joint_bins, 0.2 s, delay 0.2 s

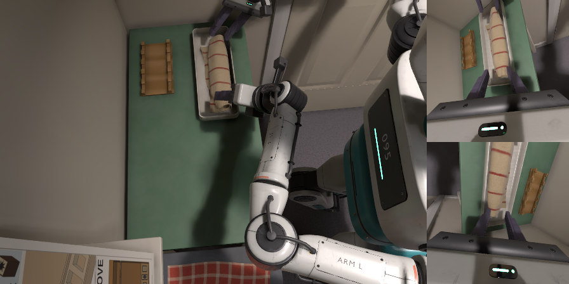R joints 74 96 -79 113 84 -55 -79, 460 -466 845, 50 7 -87, 86 12 50, 42. L joints 85 -10 -95 92 46 -69 21, 431 -242 843, 50 -43 -75, -86 -11 -51, 52. Torso joints 266. Base. Camera 426 236 1674, 4 -38 -92, -100 -4 -3

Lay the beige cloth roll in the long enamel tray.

136 125 143 133 133 107 134 150 138 126 140 127 139 120 122 150 128 128 128 128
